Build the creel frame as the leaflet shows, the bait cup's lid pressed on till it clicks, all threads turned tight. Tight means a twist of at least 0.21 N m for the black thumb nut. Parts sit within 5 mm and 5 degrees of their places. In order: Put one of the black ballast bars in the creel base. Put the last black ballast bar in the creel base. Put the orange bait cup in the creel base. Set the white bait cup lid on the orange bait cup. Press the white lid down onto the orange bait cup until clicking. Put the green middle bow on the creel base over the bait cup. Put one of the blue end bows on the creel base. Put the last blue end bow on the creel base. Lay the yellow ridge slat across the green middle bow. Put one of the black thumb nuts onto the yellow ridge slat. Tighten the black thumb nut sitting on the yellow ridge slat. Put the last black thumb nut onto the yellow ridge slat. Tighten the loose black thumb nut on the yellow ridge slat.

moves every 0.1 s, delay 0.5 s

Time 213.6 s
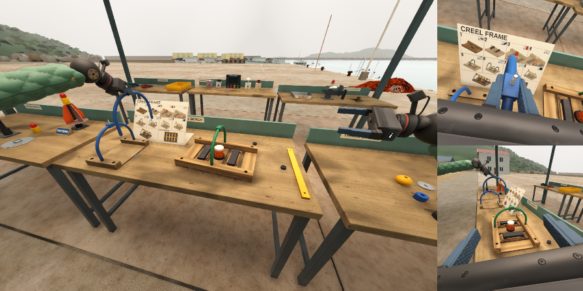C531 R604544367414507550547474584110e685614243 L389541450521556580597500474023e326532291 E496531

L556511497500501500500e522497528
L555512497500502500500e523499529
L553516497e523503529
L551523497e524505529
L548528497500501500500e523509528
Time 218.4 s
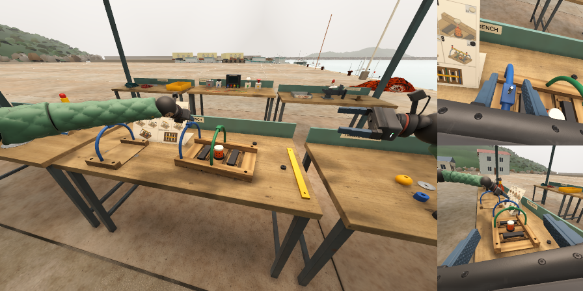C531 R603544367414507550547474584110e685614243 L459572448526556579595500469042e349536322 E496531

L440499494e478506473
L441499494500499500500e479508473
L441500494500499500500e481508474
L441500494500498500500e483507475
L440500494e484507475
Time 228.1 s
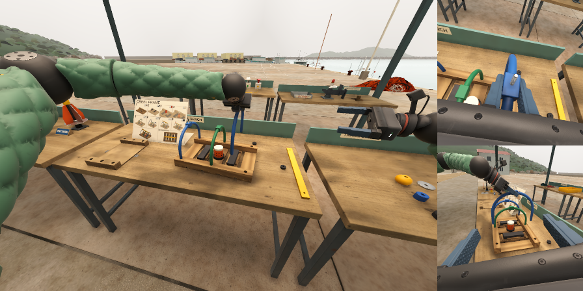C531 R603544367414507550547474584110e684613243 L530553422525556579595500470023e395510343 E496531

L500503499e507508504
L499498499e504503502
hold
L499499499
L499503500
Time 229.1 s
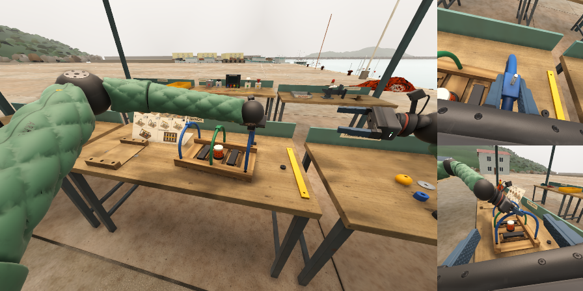C531 R603544367414507550547474584110e684613243 L546572419525556579595500469023e409519351 E496531

hold
L499498498
hold
hold
L498498499
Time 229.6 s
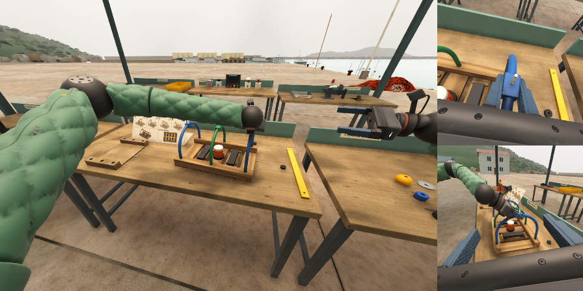C531 R603544367414507550547474584110e684613243 L546577420525556579595500469023e409523352 E496531

hold
hold
L499499499500500500500
hold
L499502499
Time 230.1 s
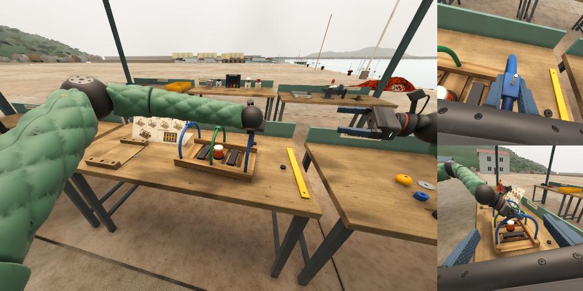C531 R603544367414507550547474584110e684613243 L546577420525556579595500469023e409523352 E496531

L499508499
L499512499e506510504
L499513499e507510504
L499510498e505508503
L499507498
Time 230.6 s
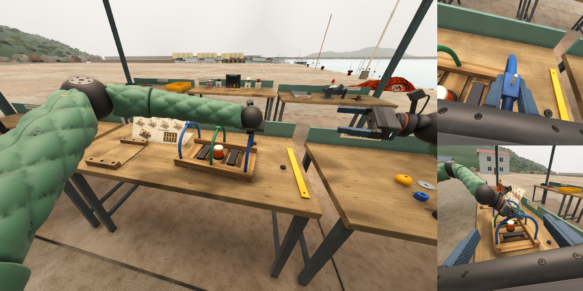C531 R603544367414507550547474584110e684613243 L545578420526556579595500469023e409523352 E496531

L499503499500500500519
hold
hold
hold
hold
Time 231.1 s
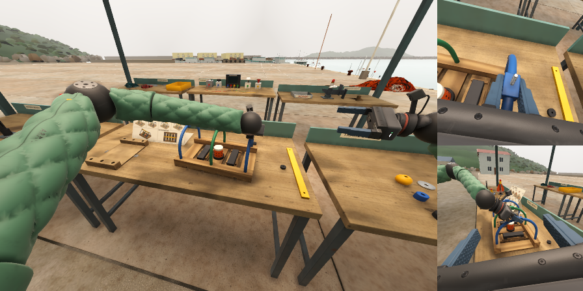C531 R603544367414507550547474584110e684613243 L545584420526556579595500469023e410526353 E496531

hold
hold
hold
hold
hold
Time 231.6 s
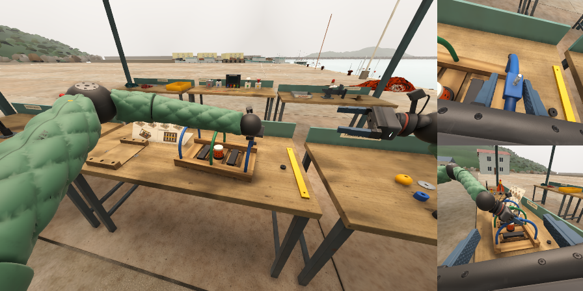C531 R603543367414507550547474584110e684613243 L545585420526556578595500469042e410527353 E496531

R509498500
R520498501500501500500
R533498502500502500500
R542499502500502500500
R548498503500502500500e497506498
R549498504500503500500e499502498
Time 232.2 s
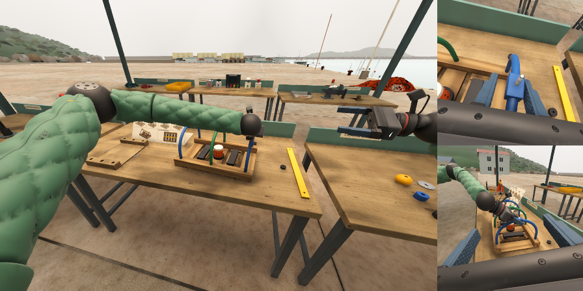C531 R603543367414507550547474584110e684613243 L545585420526556578595500469042e410527353 E496531

R549498504e500500499
R549498504500503499500
R548497504
R544498503501502500500
R535498502500502500500
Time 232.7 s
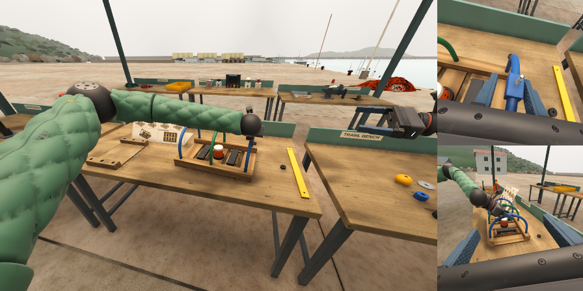C531 R623544369415507553550474583110e682617242 L545585420526556578595500469042e410527353 E496531

R524498501500502500500
R512497500
hold
R499498499
hold
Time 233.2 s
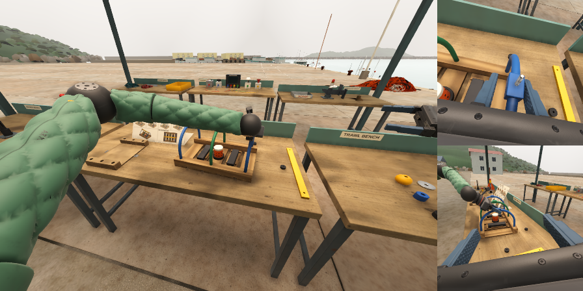C531 R648544371418507556553474581110e682617242 L545585420526556578595500469042e409527353 E496531

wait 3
R497497498
hold
R498497498
hold
hold
L499488499
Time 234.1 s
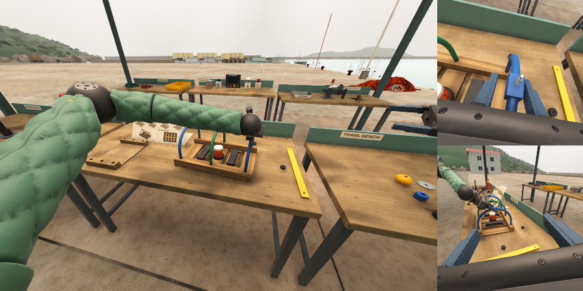C531 R653544372418507557554474580110e682617242 L545585420526556578595500469042e409527353 E496531

L499476499
L499466498e503484497
L499463498e504481496
L499459499e504480495
L499462499e504484496
L499473499
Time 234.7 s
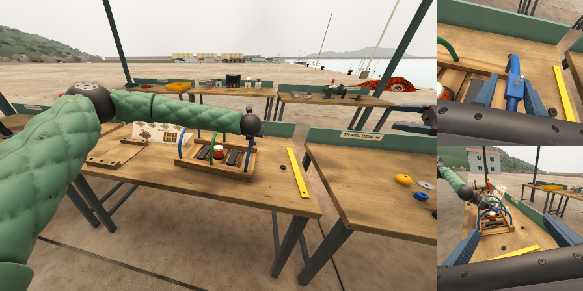C531 R652543372418507557554474580110e682617242 L545584420526557578595500469042e409526353 E496531

hold
hold
hold
hold
hold
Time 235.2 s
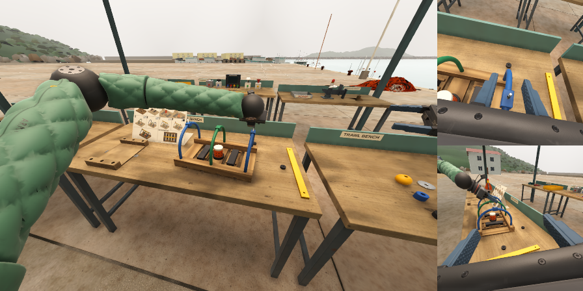C531 R652543372418507557554474580110e682617242 L545566420526556579595500469042e408516350 E496531

B502502496
B508507485
B517513470
B526519455
B532523445
